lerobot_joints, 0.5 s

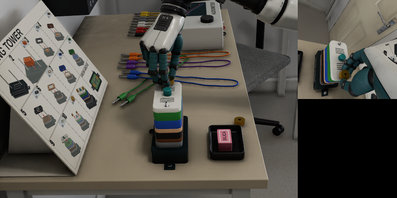R joints 41 27 76 55 -96 -51, 565 -343 1000, 0 0 -100, 60 80 1, 18, tips 14 32 123, 24 65 125, 6 63 125, -10 41 62, -21 40 55. Torso joints 424. Base. Camera 599 523 1441, 1 -87 -50, -100 3 -8
{"j1.pos": 40.5, "j2.pos": 27.0, "j3.pos": 75.8, "j4.pos": 54.9, "j5.pos": -95.5, "j6.pos": -51.2, "grip.pos": 18, "thumb_x.pos": 14.3, "thumb_y.pos": 31.5, "thumb_z.pos": 123.4, "index_x.pos": 24.2, "index_y.pos": 65.0, "index_z.pos": 125.0, "middle_x.pos": 5.7, "middle_y.pos": 63.2, "middle_z.pos": 124.9, "ring_x.pos": -9.6, "ring_y.pos": 40.5, "ring_z.pos": 61.6, "little_x.pos": -20.8, "little_y.pos": 40.2, "little_z.pos": 55.5, "t1.pos": 424.3, "forward.pos": 0.0, "left.pos": 0.0, "turn_left.pos": 0.0}

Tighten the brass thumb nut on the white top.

{"j1.pos": 28.4, "j2.pos": 16.4, "j3.pos": 94.9, "j4.pos": 11.0, "j5.pos": -86.2, "j6.pos": 9.1, "grip.pos": 3, "thumb_x.pos": 18.0, "thumb_y.pos": 50.3, "thumb_z.pos": 116.3, "index_x.pos": 22.5, "index_y.pos": 53.2, "index_z.pos": 121.1, "middle_x.pos": 5.9, "middle_y.pos": 52.5, "middle_z.pos": 121.1, "ring_x.pos": -10.5, "ring_y.pos": 41.4, "ring_z.pos": 57.2, "little_x.pos": -21.2, "little_y.pos": 41.1, "little_z.pos": 51.6, "t1.pos": 424.2, "forward.pos": -0.1, "left.pos": 0.0, "turn_left.pos": 0.0}
